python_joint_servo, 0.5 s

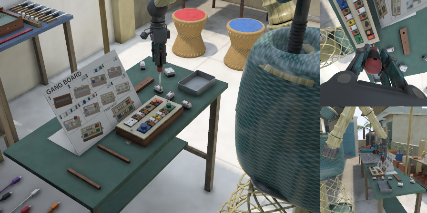R joints 154 4 3 117 -1 -40 137, 637 -206 1048, -5 7 -100, 70 -71 -9, 30. Torso joints 642. Base. Camera -111 1146 1905, 39 -71 -59, -88 -47 -2
arm.servo_j([2.684, 0.073, 0.048, 2.041, -0.018, -0.699, 2.389])
arm.gripper.move(0.030)
torso.move(0.642)
base.move(0.000, 0.000, 0.000)

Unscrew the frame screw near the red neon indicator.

arm.servo_j([2.770, -0.087, 0.029, 2.183, 0.133, -0.599, 2.652])
arm.gripper.move(0.000)
